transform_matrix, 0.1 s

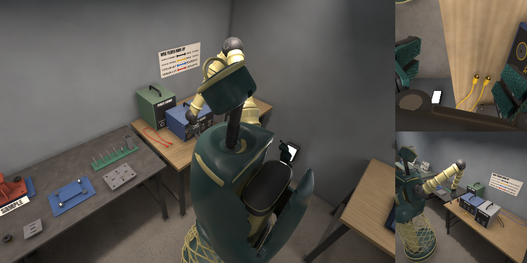R 517 -328 148, -5 -22 -97, 91 -41 5, 112. Base. Camera -215 487 1124, 51 -57 -64, -74 -68 1
matrix: 0.405 0.913 -0.049 0.517 0.887 -0.406 -0.220 -0.328 -0.221 0.045 -0.974 0.148; gripper: 0.112
base: 0.000 0.000 0.000

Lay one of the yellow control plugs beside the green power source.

matrix: 0.404 0.914 -0.043 0.519 0.890 -0.403 -0.213 -0.335 -0.212 0.048 -0.976 0.147
